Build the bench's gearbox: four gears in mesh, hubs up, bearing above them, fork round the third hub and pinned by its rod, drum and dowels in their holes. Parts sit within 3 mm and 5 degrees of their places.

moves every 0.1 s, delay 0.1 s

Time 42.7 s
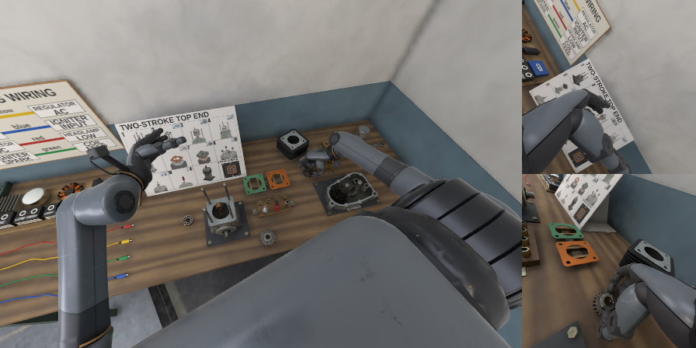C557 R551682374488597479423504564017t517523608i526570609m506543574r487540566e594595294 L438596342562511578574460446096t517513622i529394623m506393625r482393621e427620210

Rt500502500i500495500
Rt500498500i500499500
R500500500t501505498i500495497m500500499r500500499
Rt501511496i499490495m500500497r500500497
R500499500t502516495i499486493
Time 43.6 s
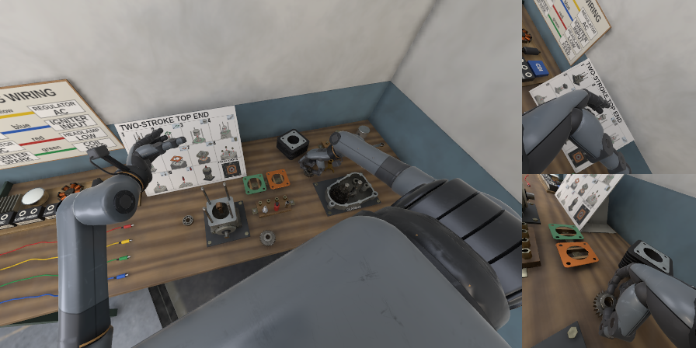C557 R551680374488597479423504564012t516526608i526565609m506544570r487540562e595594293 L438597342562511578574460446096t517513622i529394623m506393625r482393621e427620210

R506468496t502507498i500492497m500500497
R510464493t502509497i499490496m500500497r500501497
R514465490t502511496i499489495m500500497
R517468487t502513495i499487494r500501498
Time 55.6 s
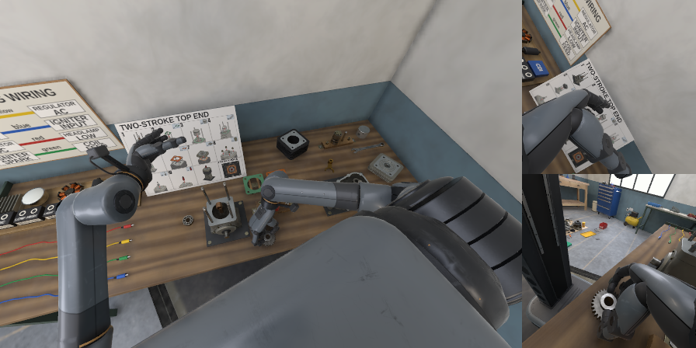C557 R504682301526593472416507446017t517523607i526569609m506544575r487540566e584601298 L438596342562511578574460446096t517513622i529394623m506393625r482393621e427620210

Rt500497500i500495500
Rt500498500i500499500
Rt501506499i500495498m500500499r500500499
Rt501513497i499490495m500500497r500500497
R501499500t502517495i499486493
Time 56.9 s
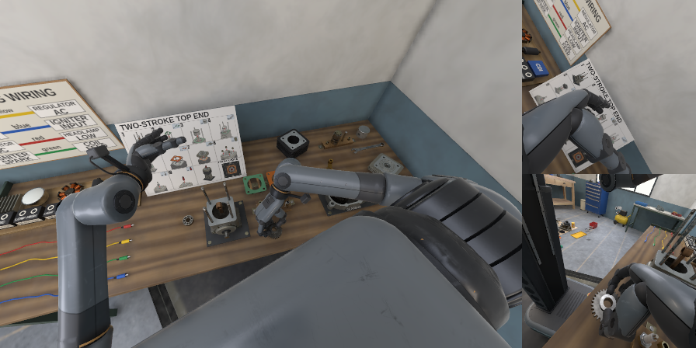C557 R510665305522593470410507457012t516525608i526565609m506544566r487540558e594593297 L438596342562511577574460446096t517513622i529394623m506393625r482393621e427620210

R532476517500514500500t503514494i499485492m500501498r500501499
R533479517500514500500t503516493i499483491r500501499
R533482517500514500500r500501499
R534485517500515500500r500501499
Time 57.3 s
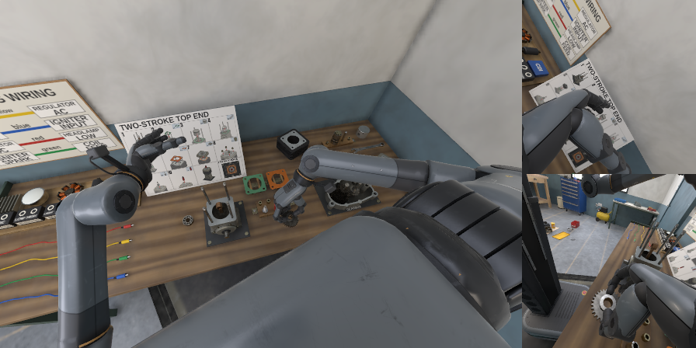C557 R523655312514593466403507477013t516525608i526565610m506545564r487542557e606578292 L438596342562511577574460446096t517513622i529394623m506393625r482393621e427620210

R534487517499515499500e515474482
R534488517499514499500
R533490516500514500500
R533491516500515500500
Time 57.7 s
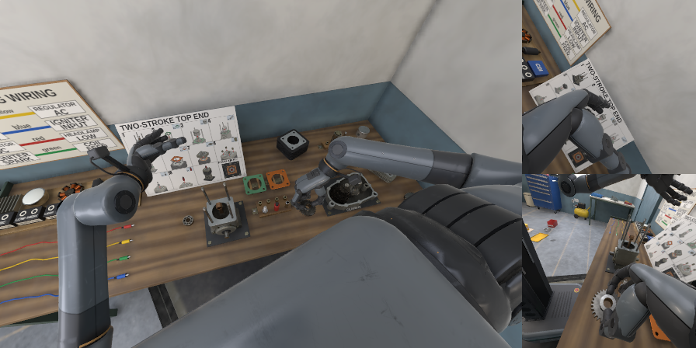C557 R538650319507593463400507499013t516525609i526564610m506545564r486543556e613566284 L438597342562511577574460446096t517513622i529394623m506393625r482393621e427620210

R534492517500515499500
R534492517500514499500
R534493517500514500500
R535495517500514500500
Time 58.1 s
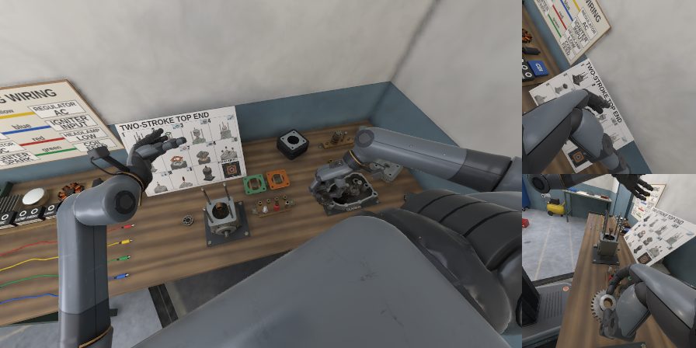C557 R553647327498593463403507522013t516525609i526564610m506545564r486543556e617562275 L438597342562511577574460446096t517513622i529394623m506393625r482393621e427620210

R536496518500514500500e502499487
R537496519500514500500e502498489
R537498518500514499500
R536499518500513499500
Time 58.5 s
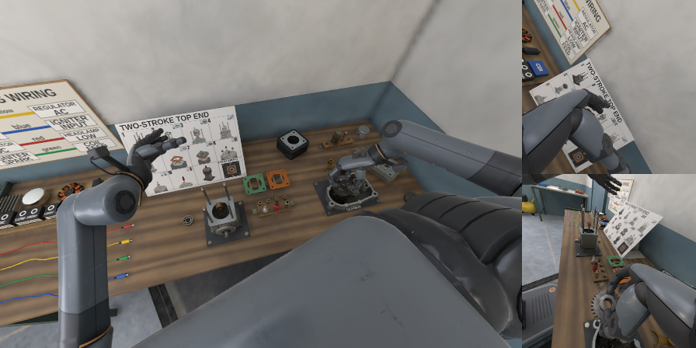C557 R569645335490593464410506542013t516525609i526564610m506545564r486543556e618561269 L438597342562511577574460446096t517513622i529394623m506393625r482393621e427619210

R536501518500512500500
R535503518500511500500e499504502
R530506515500509500500
R525508513500507499500
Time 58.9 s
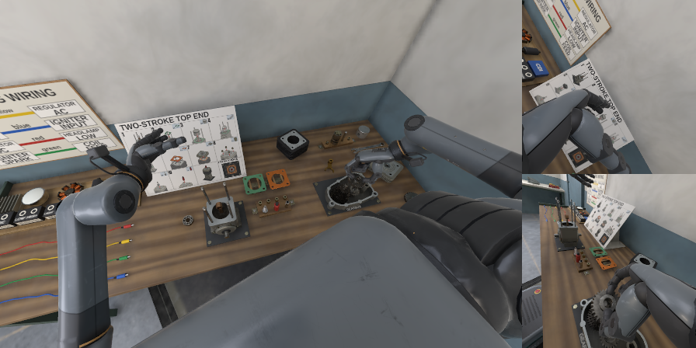C557 R584646343483593466419507558013t516525609i526564610m506545564r486543556e618563267 L438596342562511578574460446096t517513622i529394623m506393625r482393621e427620210

R517510508500505499500t505516492
R510509504500503499500
R504506502500502500500
R501503501
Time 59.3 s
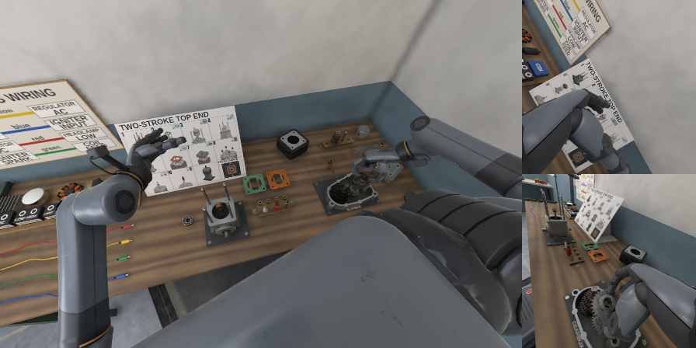C557 R590650346482593467423507563013t517525609i526565610m506545564r486543556e617567269 L438596342562511578574460446096t517513622i529394623m506393625r482393621e427620210

hold
R500500500501500499500
hold
hold
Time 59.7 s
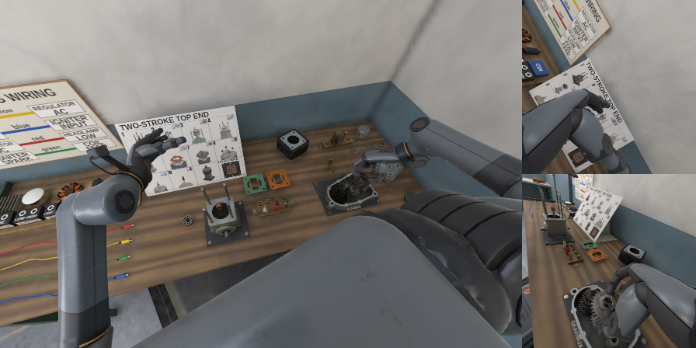C557 R591651346482593468423507563013t517525609i526565610m506545564r486543556e617567269 L438596342562511578574460446096t517513622i529394623m506393625r482393621e427620210

hold
R500500500499502499500
R499501501497504497500
R499502501497505496500
R499502501497505495500
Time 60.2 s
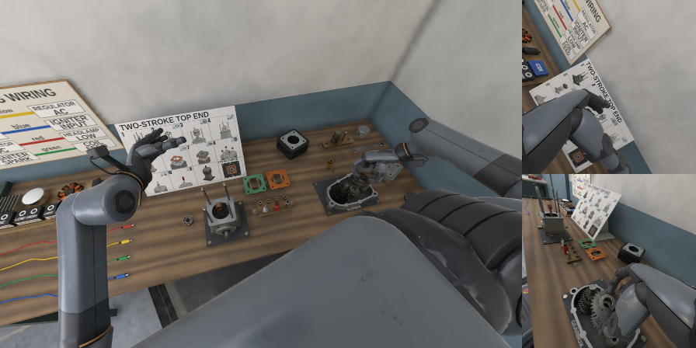C557 R590651346483593466425510565013t517525609i526565610m506545564r486543556e617566270 L438596342562511578574460446096t517513622i529394623m506393625r482393621e427620210

R500504500498504496500
R500506500499502498500
R500509500
R500512500
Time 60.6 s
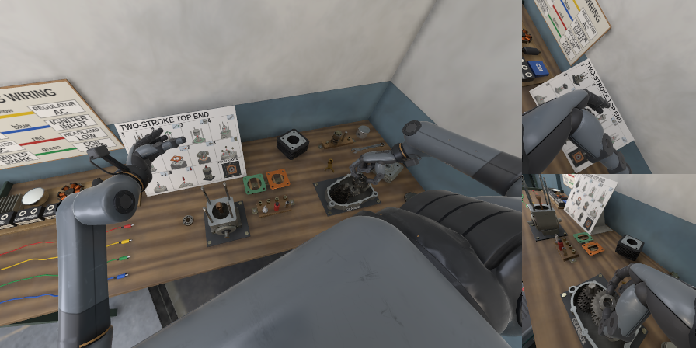C557 R591653347486592464430516569013t517525609i526565610m506545564r486543556e617565271 L438596342562511578574460446096t517513622i529394623m506393625r482393621e427620210

R501517500e497508505
R501520500e496510506
R501518500e497508505
R501512500e498507503
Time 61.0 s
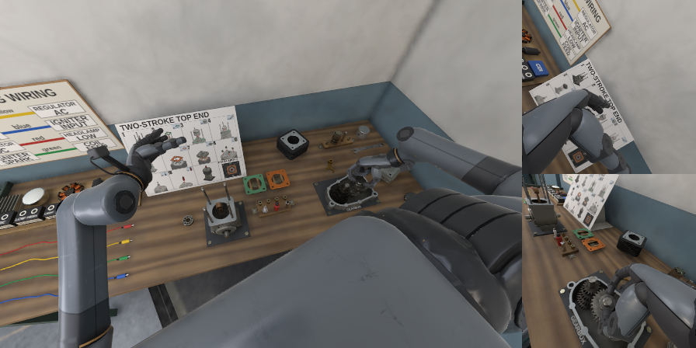C557 R591661347485592464430516569013t518525609i526565610m506545564r486543556e616569273 L438597342562511578574460446096t517513622i529394623m506393625r482393621e428620210

R501507500
hold
R501501500
hold
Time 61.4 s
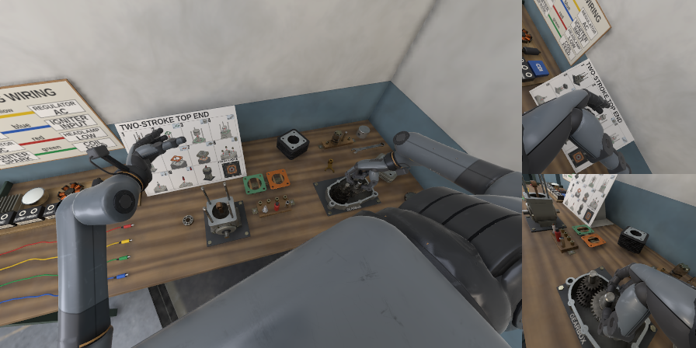C557 R591664347486592464430516569013t518525609i526565610m506545564r486543556e615571274 L438596342562511578574460446096t517513622i529394623m506393625r482393621e428620210

hold
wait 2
R501500500500499500500
R501502500
R501504500
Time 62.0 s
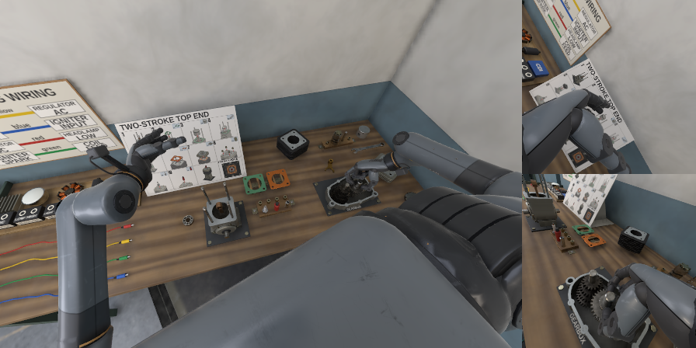C557 R591665347486592464429516569013t518525609i526565610m506545564r486543556e615571274 L438596342562511578574460446096t517513622i529394623m506393625r482393621e428620210

R501505500
R501506500
R501505500
hold
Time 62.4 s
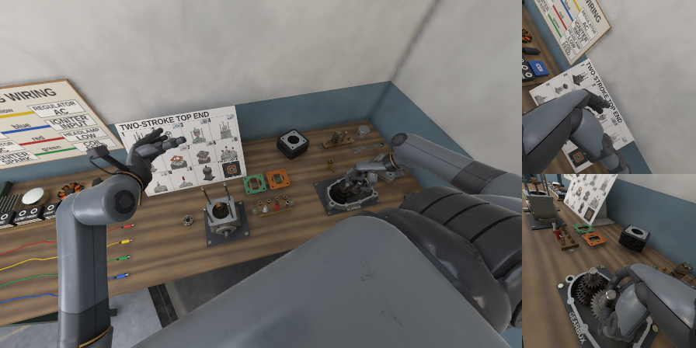C557 R591667347486592464429516568013t518525609i526565610m506545564r486543556e614573275 L438596342562511578574460446096t517513622i529394623m506393625r482393621e428620210

hold
Rt502513495i499487493
R501499500t501504498i500495498
Rt500499500i500501500
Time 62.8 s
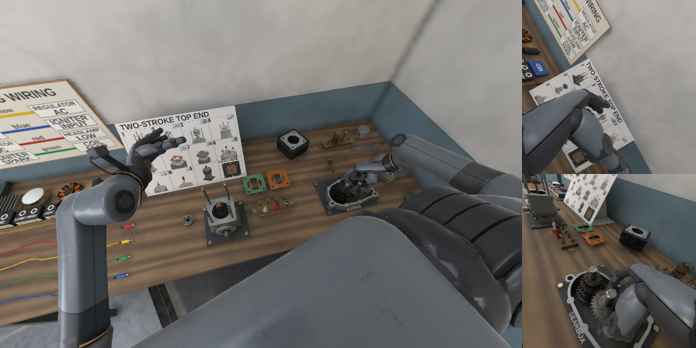C557 R591667347486592464429516568013t518525609i526565610m506545564r486543556e614573275 L438596342562511578574460446096t517513622i529394623m506393625r482393621e428620210

Rt500498500
Rt500497500i500502500
Rt500497500i500503500
Rt500495500i501507500m500500502r500499502
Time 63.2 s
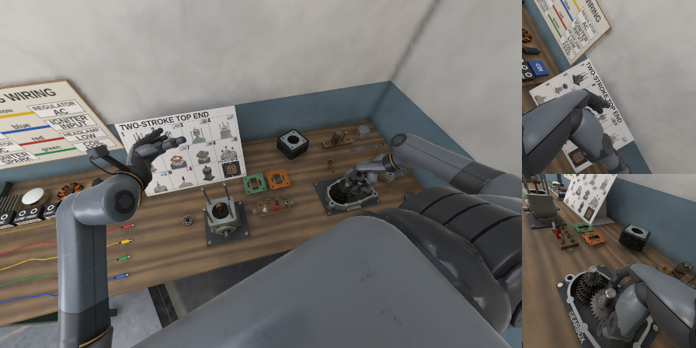C557 R591667347486592464429516569016t518523608i526567610m506545564r486543556e614573275 L438596342562511578574460446096t517513622i529394623m506393625r482393621e427620210

Rt500498499i501505499m500499505r500499505
Rm500500506r500498506
R500495500i500500499m500500506r500498506
R500490500m500500506r500499505
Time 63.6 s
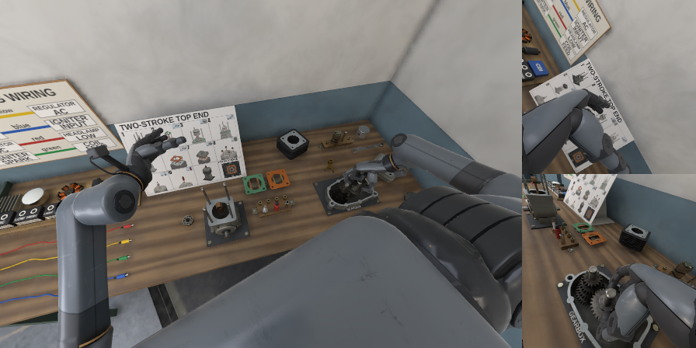C557 R591667347486592464429516569021t518520608i526572609m506544569r487541562e614573274 L438596342562511578574460446096t517513622i529394623m506393625r482393621e427620210

R499484499t499501500r500500504
R499480500m500500503
R500482500
R500487500
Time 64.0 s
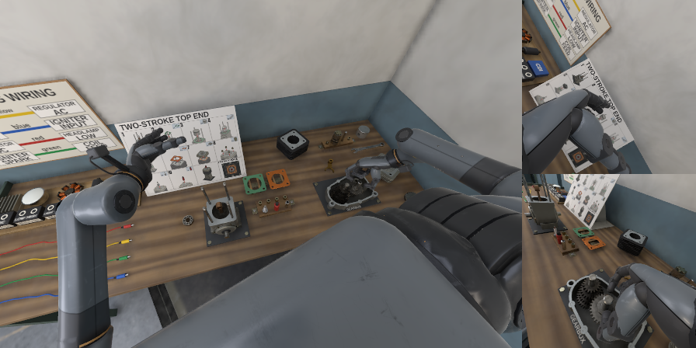C557 R591660347486592464429516569020t517521608i526572609m506544574r487540566e616569273 L438596342562511578574460446096t517513622i529394623m506393625r482393621e427620210

R499493500
R500497500
R500499500
hold
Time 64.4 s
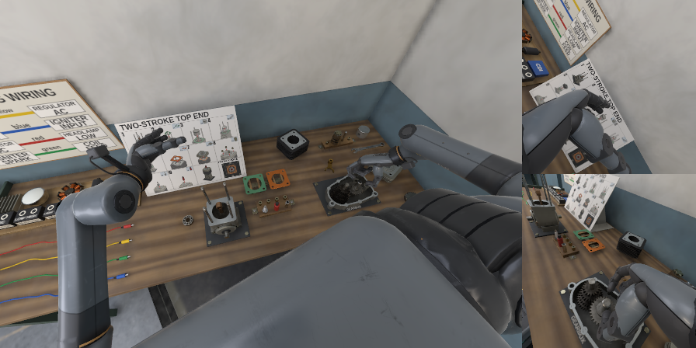C557 R591657347486592464429516569020t517521608i526572609m506544575r487540566e616567272 L438596342562511578574460446096t517513622i529394623m506393625r482393621e427620210

hold
Rt500499502i500502503m500500502
Rt500493509i501510511m500502515
Rt500480515i502523515m500519538
Rt500472512i502529510m500549545
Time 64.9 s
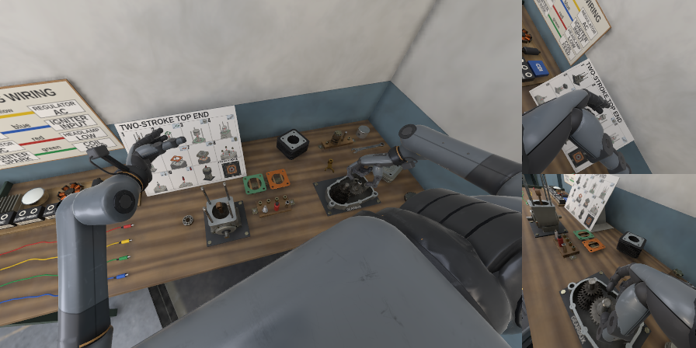C557 R591657347486592464429516569028t517517614i527579617m506544585r487540566e616567272 L438596342562511578574460446096t517513622i529394623m506393625r482393621e427620210

Rt500475505i502519504m500558531
Rm500544511
Rt500494498i500503499m500521500
Rt500498499
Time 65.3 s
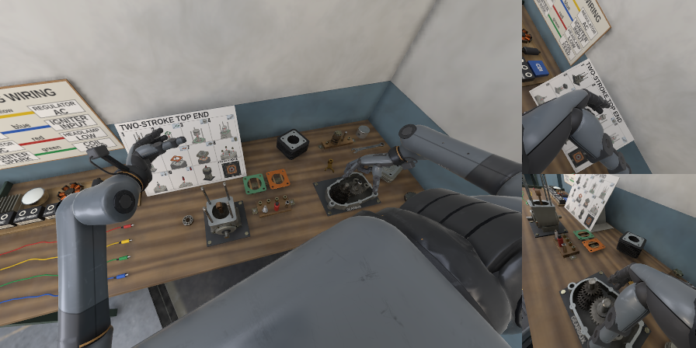C557 R591657347486592464429516569096t517489622i529602625m506603625r487540566e616567272 L438596342562511578574460446096t517513622i529394623m506393625r482393621e427620210

hold
hold
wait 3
R500494500502500499500t500511502i500496501m500495500
R499488501505501497500t500516502i499490501m500490500e504486491
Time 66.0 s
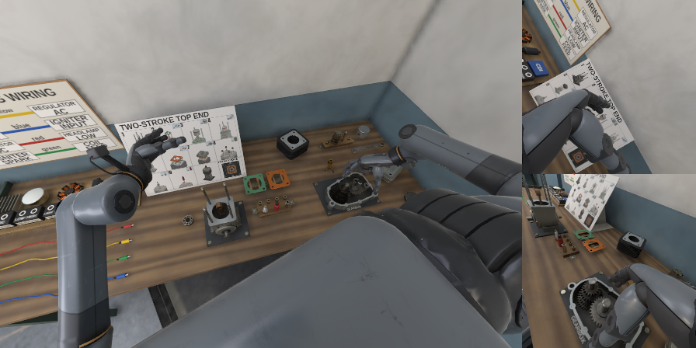C557 R591657347486592464429516569096t516488622i529605624m506607624r487540566e616567272 L438596342562511578574460446096t517513622i529394623m506393625r482393621e427620210

R498485502507503496500t500517501i499489500m500487500e505482489
R497485504509503495500t500513500i499491499m500487500
R497487507511503495500t500512500i499491499m500487500
R496490510511503495500t500514500i499488500m500488500e501498486
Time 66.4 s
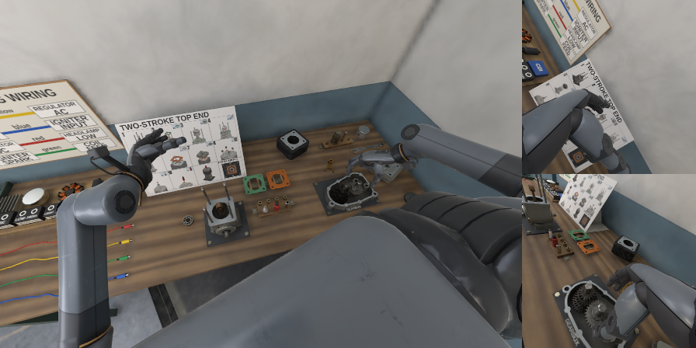C557 R590652348490596474432513572070t517506623i528592625m506594624r487540566e618561268 L438597342562511578574460446096t517513622i529394623m506393625r482393621e427620210

R496493511511504495500t500510500i499487500m500488500e500505485
R496496512511504495500i499488500m500488500e498512485
R496498513511504495500t500502500i499489500m500488500e497516485
R495499513511504495500t500502500i500495500m500495500e495520486
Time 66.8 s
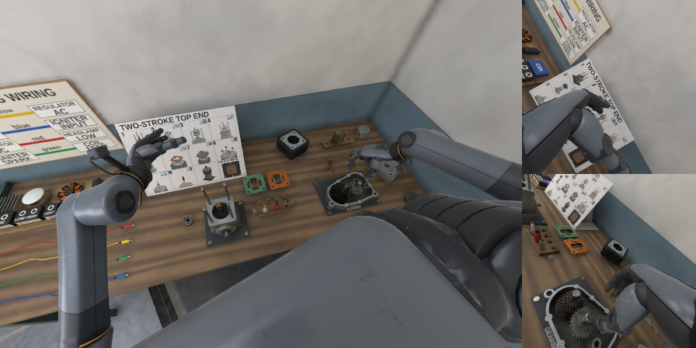C557 R589648354497600491437505577043t517518623i526578625m506578624r487540566e618562261 L438597342562511578574460446096t517513622i529394623m506393625r482393621e427620210

R495501514512505496500t500502500i500496500m500496500e493524487
R494503516512505497500t500503500e492524490
R494505519511506497500t500501500i500500501m500501500
R494507522510508498500t500505500i500497500m500498500
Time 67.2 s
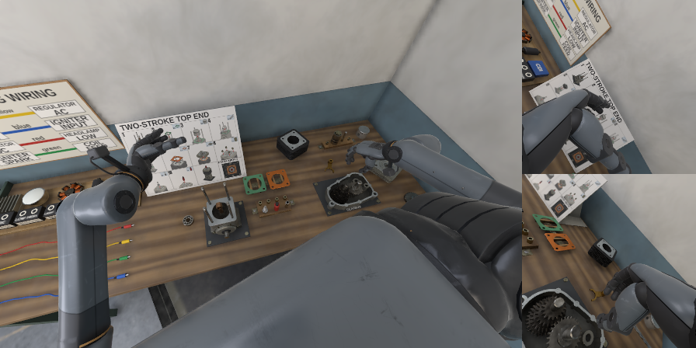C557 R587649361503600508443495582034t517521624i526571625m506571624r487540566e616572256 L438597342562511578574460446096t517513622i529394623m506393625r482393621e427620210

R493510526507509500500t500502500i500499500m500499500
R491513529504509501500t500505499i500496499m500497499
R492515530499509502500t501500500i500501500m500500501
R493517529495509504500t500499500i500501500
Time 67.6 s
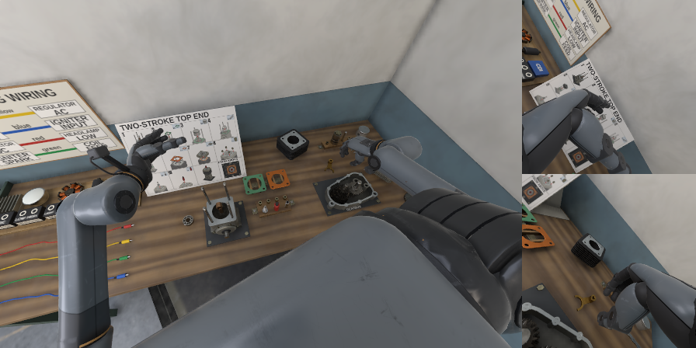C557 R583652372505598518453486587029t517524623i526569625m506570624r487540566e610585259 L438597342562511578574460446096t517513622i529394623m506393625r482393621e427620210

R494518526493508504500m500501500
R495519523492507503500
R496519519492506502500
R497519515493505501500
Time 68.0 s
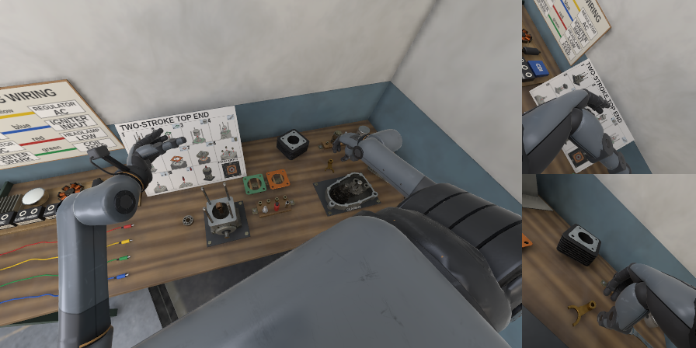C557 R580661383501600507465493593030t517523623i526570625m506570624r487540566e603593272 L438597342562511578574460446096t517513622i529394623m506393625r482393621e427620210

R498516509496504500500
R499512504498503500500
R499507501
R500504500
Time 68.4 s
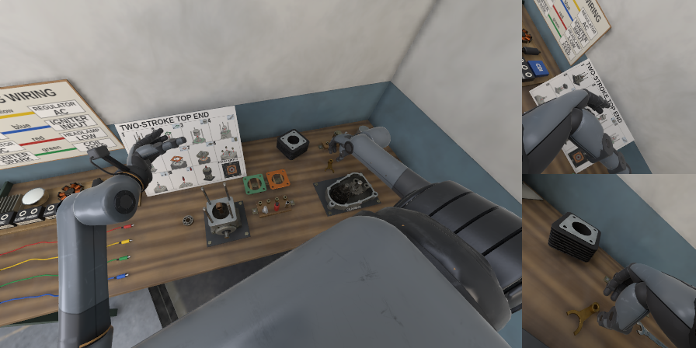C557 R579668388500600500471500596030t517523623i526570625m506570624r487540566e599597279 L438597342562511578574460446096t517513622i529394623m506393625r482393621e428620210

hold
hold
hold
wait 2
R498505500
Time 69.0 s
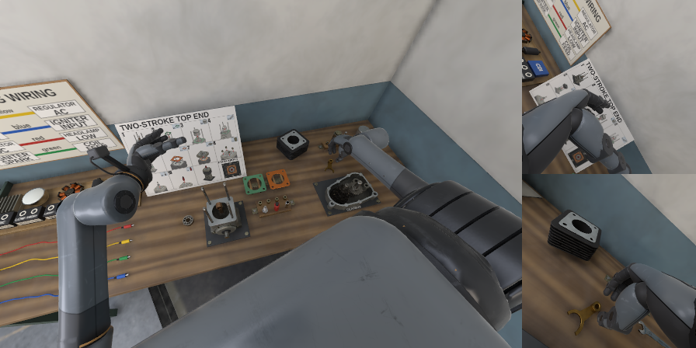C557 R579669388500600500471500596030t517523623i526570625m506570624r487540566e599597280 L438597342562511578574460446096t517513622i529394623m506393625r482393621e427620210

R495510501500501499500
R496514501
R498516501500501500500
R499515500
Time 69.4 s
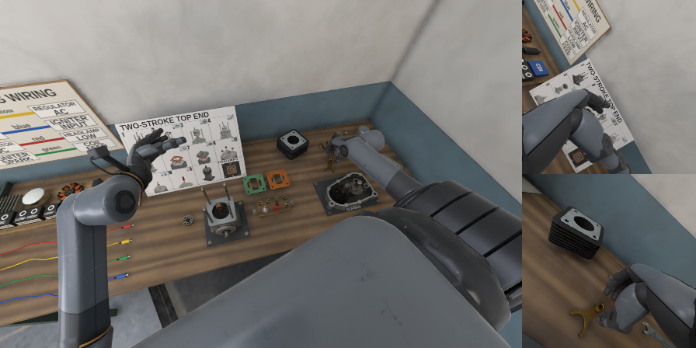C557 R578673388501600500472500596030t517523623i526570625m506570624r487540566e597599281 L438597342562511578574460446096t517513622i529394623m506393625r482393621e427620210

R500512500t500502500i500497500m500498500
R500508500t500505500i500495500m500496500
R499505500i500495500
R500503500t500504500i499495500m500496500
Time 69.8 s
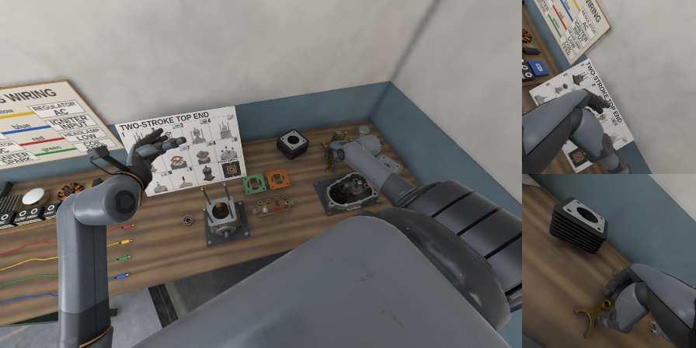C557 R578678388500600500472500596026t517525623i525567625m506568624r487540566e594601282 L438597342562511578574460446096t517513622i529394623m506393625r482393621e427620210

Rt500503500i499495500m500496500
Rt500504500i499495500m500496500
Rt500504500i499494500m500496500
Rt500505500i500499499m500496500
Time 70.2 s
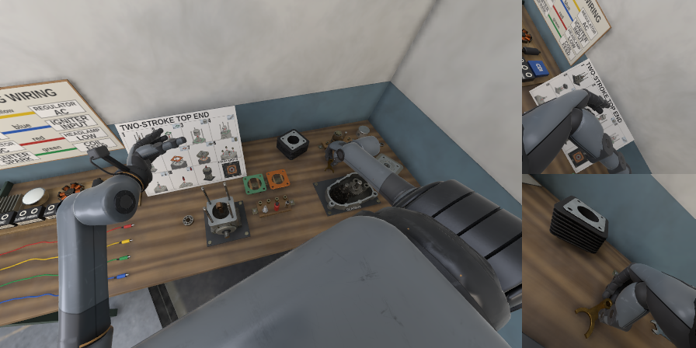C557 R578679389500600500472500596017t517529624i525562625m506563624r487540566e594601282 L438597342562511578574460446096t517513622i529394623m506393625r482393621e428620210

Rt500505500i500500499m500496500
Rt500500499m500496500
Rt500505498i500496499m500499499
Rt501512496i499492498m500496497r500500498
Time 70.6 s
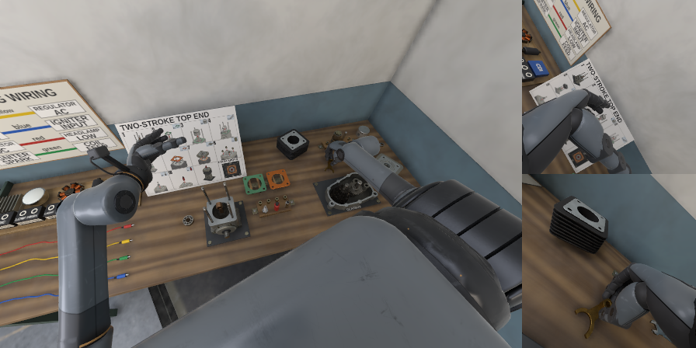C557 R578679389500600500472500596014t517530624i525562625m506560625r487540566e594601282 L438597342562511578574460446096t517513622i529394623m506393625r482393621e428620210

Rt502520494i499489497m500493496r500500497
Rt502520494m500492497
Rr500500497
Ri499489496r500500497
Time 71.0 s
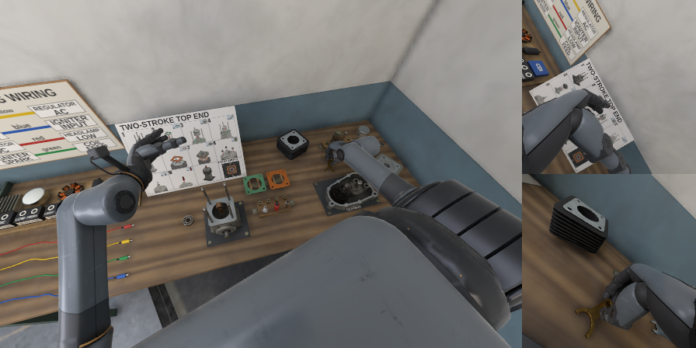C557 R578679388500600500472500596011t516532623i525560625m506560624r487540564e594601282 L438597342562511578574460446096t517513622i529394623m506393625r482393621e428620210

Rm500492496
Rr500500497
R500500500
R500496500
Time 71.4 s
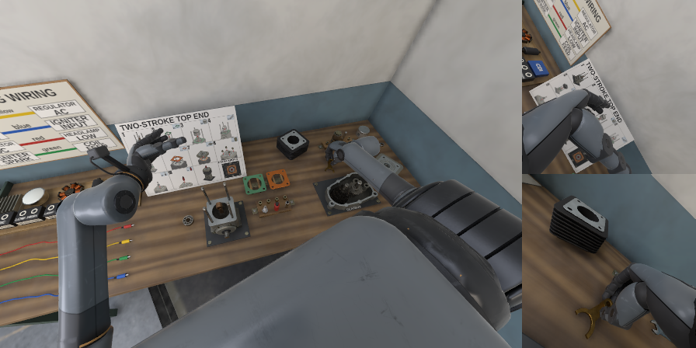C557 R578679388500600500472500596011t516532623i525560625m506560624r487541560e594601282 L438597342562511578574460446096t517513622i529394623m506393625r482393621e428620210

R500490500500501500500t503519494r500501498
R500482500501504500500
R501476498500506500500
R502473495500509500500r500501499
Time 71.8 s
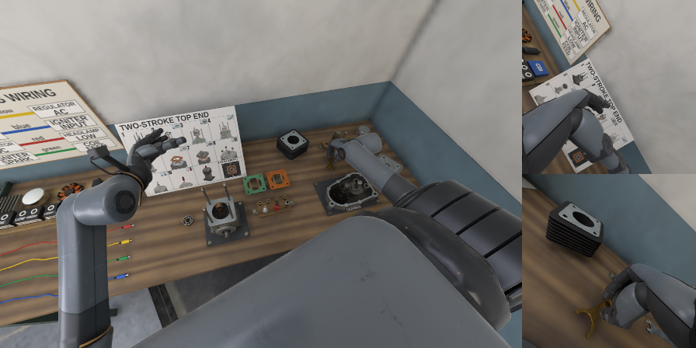C557 R578673388500600500476500597011t516532623i525560625m506560624r487541558e595601280 L438597342562511578574460446096t517513622i529394623m506393625r482393621e427620210

R504471494500512500500
R506474491500513500500
R507476489500513500500
R508479487500513500500
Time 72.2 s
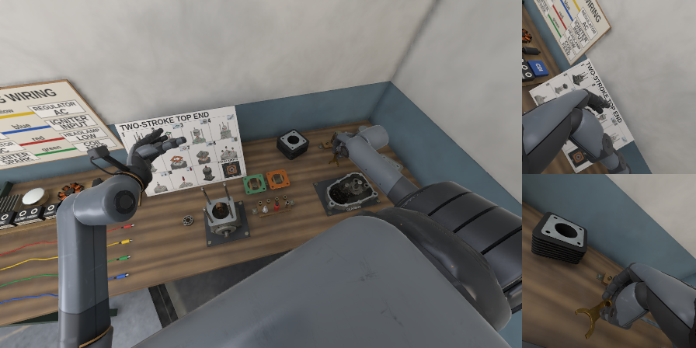C557 R580662385500600500494500600011t516532623i525560625m506560624r487542557e597601274 L438597342562511578574460446096t517513622i529394623m506393625r482393621e427620210

R509481487500513500500
R510483485500513499500
R511485484499514499500
R511488483499514500500
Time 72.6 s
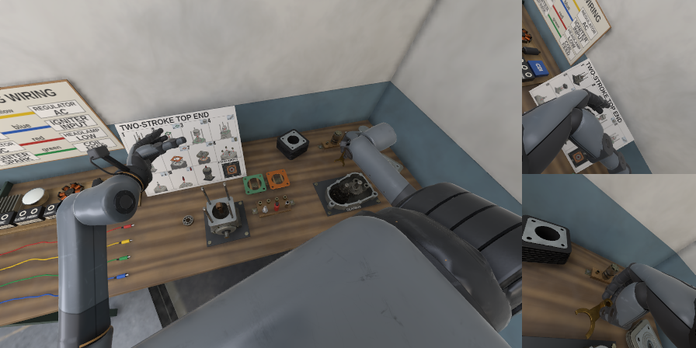C557 R584654379500600500514500599011t516532623i525560625m506560624r487542557e596602266 L438597342562511578574460446096t517513622i529394623m506393625r482393621e427620210

R512489482500513500500
R512491482500513500500
R512492481500513500500
R512493480500514500500
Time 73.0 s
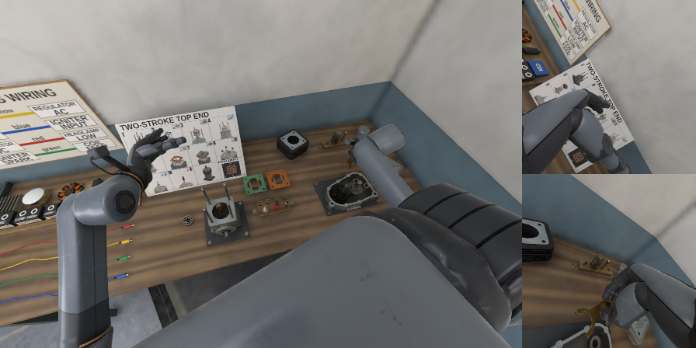C557 R590649371500600500534500594011t516532623i525560625m506560624r487542557e595604259 L438597342562511578574460446096t517513622i529394623m506393625r482393621e427620210

R513495480499514500500
R514496479499513500500
R515497478500513499500
R515500477500513499500
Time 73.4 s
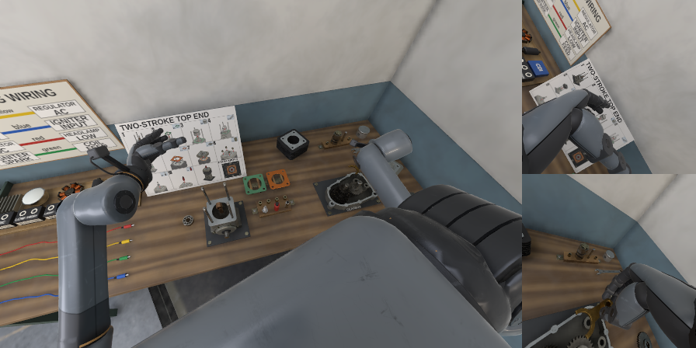C557 R596647362500600500553500585011t516532623i525560625m506560624r487542557e592605252 L438597342562511578574460446096t517513622i529394623m506393625r482393621e427620210

R516502476499513500500
R516506477500512500500
R513512480500510500500
R508518488500506500500
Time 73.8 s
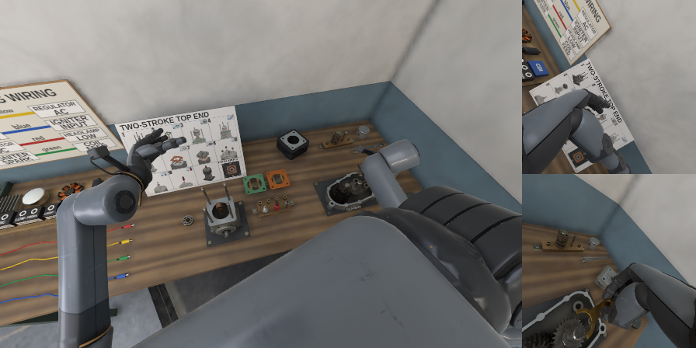C557 R603649352500600500568500574011t516532623i525560625m506560624r487542557e588606244 L438597342562511578574460446096t517513622i529394623m506393625r482393621e427620210

R503522496
R500519500
R499514500
R500508500
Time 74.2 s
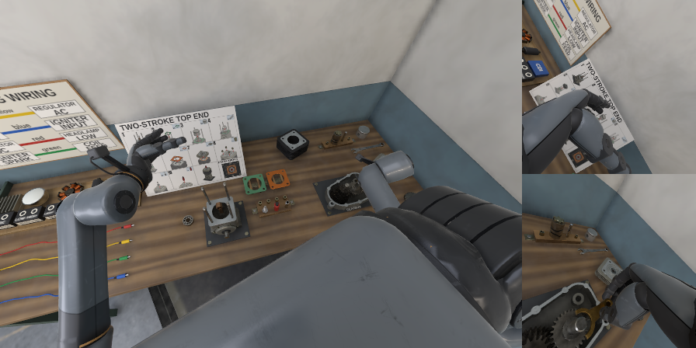C557 R604657350500600500570500571011t516532623i525560625m506560624r487542557e585607241 L438597342562511578574460446096t517513622i529394623m506393625r482393621e427620210

R500504500500501500500
hold
hold
hold
hold
